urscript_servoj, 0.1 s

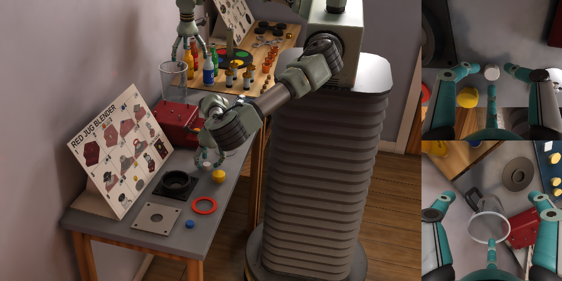R joints 95 34 -100 71 -115 101 70, 605 -259 230, 0 0 -100, -42 91 0, 138, tips 0 -77 147, 67 39 147, -67 39 147. L joints 61 48 -94 118 -153 90 -14, 406 217 31, 13 0 -99, 44 -89 6, 50, tips 0 33 146, 28 -17 147, -29 -17 147. Torso joints 465. Base. Camera 57 1598 1084, 19 -81 -56, -97 -23 0
servoj([1.6597, 0.5973, -1.7534, 1.2375, -2.0058, 1.7676, 1.2141]) # right
rq_move(8) # right
set_thumb([0.000, -0.077, 0.147]) # right
set_index([0.067, 0.039, 0.147]) # right
set_middle([-0.067, 0.039, 0.147]) # right
servoj([1.0694, 0.8426, -1.6380, 2.0680, -2.6782, 1.5690, -0.2449]) # left
rq_move(165) # left
set_thumb([0.000, 0.033, 0.146]) # left
set_index([0.028, -0.017, 0.147]) # left
set_middle([-0.029, -0.017, 0.147]) # left
set_torso([0.465])
set_base([0.000, 0.000, 0.0000])

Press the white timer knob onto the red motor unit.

rq_move(7) # right
servoj([1.0480, 0.8367, -1.6407, 2.0473, -2.6910, 1.5471, -0.2412]) # left
set_thumb([0.000, 0.033, 0.147]) # left
set_index([0.028, -0.016, 0.147]) # left
set_middle([-0.029, -0.017, 0.146]) # left
set_base([0.000, 0.000, -0.0001])
